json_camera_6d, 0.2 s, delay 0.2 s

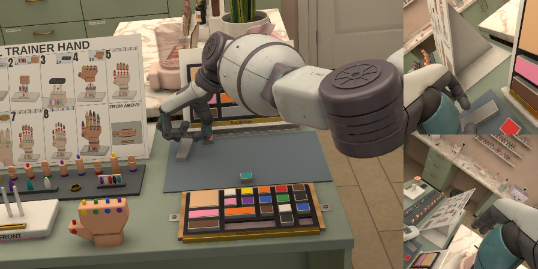R 55 -495 1327, 10 89 45, -99 10 2, 119, tips 21 -14 152, 30 130 154, 6 130 155. L -35 18 1384, 10 88 46, 98 0 -21, 13, tips 24 -34 134, 26 -82 136, 9 -54 93. Camera 628, -10 -89 -45
{"right": {"position": [0.055, -0.495, 1.327], "rotation": [0.022, 0.448, -0.894, -0.995, 0.098, 0.024], "gripper": 0.119, "thumb": [0.021, -0.014, 0.152], "index": [0.030, 0.130, 0.154], "middle": [0.006, 0.130, 0.155]}, "left": {"position": [-0.035, 0.018, 1.384], "rotation": [0.181, -0.471, 0.863, 0.979, -0.001, -0.206], "gripper": 0.013, "thumb": [0.024, -0.034, 0.134], "index": [0.026, -0.082, 0.136], "middle": [0.009, -0.054, 0.093]}}

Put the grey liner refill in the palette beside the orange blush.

{"right": {"position": [0.056, -0.494, 1.326], "rotation": [0.022, 0.448, -0.894, -0.995, 0.098, 0.024], "gripper": 0.119, "thumb": [0.021, -0.014, 0.152], "index": [0.030, 0.130, 0.154], "middle": [0.006, 0.130, 0.155]}, "left": {"position": [-0.038, 0.019, 1.389], "rotation": [0.131, -0.460, 0.878, 0.987, -0.023, -0.159], "gripper": 0.013, "thumb": [0.024, -0.034, 0.133], "index": [0.026, -0.082, 0.136], "middle": [0.009, -0.054, 0.093]}}
